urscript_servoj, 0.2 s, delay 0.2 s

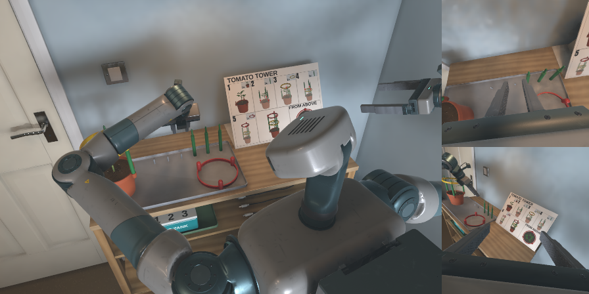R joints -12 63 85 135 -71 91 5, 356 -480 343, 86 34 -37, 39 -92 8, 128. L joints 95 26 -79 103 -115 85 63, 716 51 188, 57 -13 -81, -22 -97 0, 35. Torso joints 632. Base. Camera -229 316 881, 71 -32 -63, -44 -89 -5
servoj([-0.2126, 1.0917, 1.4846, 2.3497, -1.2441, 1.5807, 0.0960]) # right
rq_move(0) # right
servoj([1.6604, 0.4608, -1.3856, 1.8022, -2.0029, 1.4905, 1.1011]) # left
rq_move(186) # left
set_torso([0.632])
set_base([0.000, 0.000, 0.0000])

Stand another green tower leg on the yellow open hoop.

servoj([-0.2118, 1.0929, 1.4859, 2.3507, -1.2427, 1.5805, 0.0979]) # right
servoj([1.5979, 0.3750, -1.4289, 1.7698, -2.0961, 1.4445, 1.1434]) # left
rq_move(180) # left
set_base([0.000, 0.000, -0.0001])
